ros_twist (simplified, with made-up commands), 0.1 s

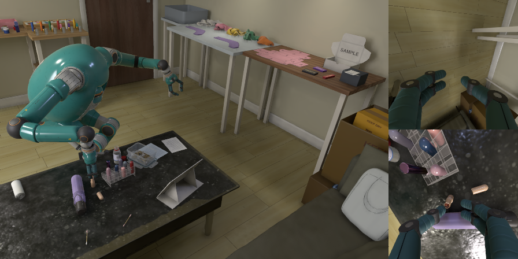R 317 -500 513, -4 10 -99, 47 -88 -11, 27, tips 0 -23 146, 12 22 146, -12 21 146. L 560 414 575, 47 19 -86, 67 56 48, 27, tips 0 23 145, 12 -21 146, -12 -21 146. Base. Camera 895 -1522 1438, -9 85 -51, 99 14 6

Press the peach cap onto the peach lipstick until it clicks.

right_twist: {linear: {x: 0.041, y: -0.043, z: -0.009}, angular: {x: 0.31, y: -0.05, z: 1.45}}
right_gripper: {position: 0.027}
right_thumb: {thumb_x: 0.000, thumb_y: 0.000, thumb_z: 0.000}
right_index: {index_x: 0.000, index_y: 0.000, index_z: 0.000}
right_middle: {middle_x: 0.000, middle_y: 0.000, middle_z: 0.000}
left_twist: {linear: {x: 0.000, y: 0.000, z: 0.000}, angular: {x: 0.00, y: 0.00, z: 0.00}}
left_gripper: {position: 0.028}
left_thumb: {thumb_x: 0.000, thumb_y: 0.000, thumb_z: 0.000}
left_index: {index_x: 0.000, index_y: 0.000, index_z: 0.000}
left_middle: {middle_x: 0.000, middle_y: 0.000, middle_z: 0.000}
cmd_vel: {linear: {x: 0.000, y: 0.000}, angular: {z: 0.00}}
